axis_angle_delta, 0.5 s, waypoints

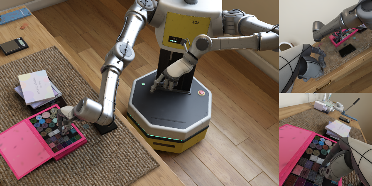R 785 -456 42, 18 -17 -97, -73 -69 -2, 0, tips 17 39 134, 17 61 135, 7 47 75, -11 44 67. L 595 -61 184, 12 -12 -99, -71 68 -17, 0, tips 27 -85 102, 31 -119 131, 6 -44 71, -10 -41 63. Camera 1711 -99 1319, -68 -4 -73, -14 99 8

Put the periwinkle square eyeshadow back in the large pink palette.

right position: -0.2 0.1 -0.2; rotation: -0.03 -0.11 -0.99 1.0; gripper: 0.0; thumb: 0.0 0.4 -0.1; index: 0.0 -0.3 -0.1; middle: 0.0 0.0 0.0; ring: 0.0 0.0 0.0
left position: 0.0 0.0 0.0; rotation: -0.47 -0.67 -0.58 0.4; thumb: 0.0 0.0 0.0; index: 0.0 0.0 0.0; middle: 0.0 0.0 -0.1; ring: 0.0 0.0 0.0
